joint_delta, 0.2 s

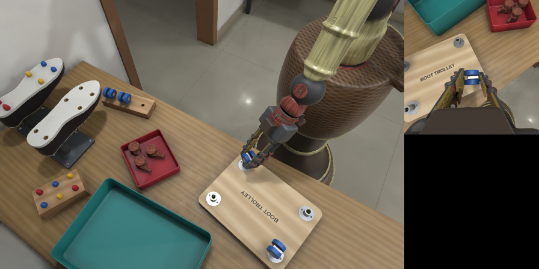R joints -19 -27 85 94 -78 11 104, 492 103 99, 48 -4 -88, -15 -99 -4, 37. Torso joints 269. Base. Camera 807 353 881, -26 -44 -86, -83 55 -3

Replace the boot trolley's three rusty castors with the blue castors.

R501507494503503495497491
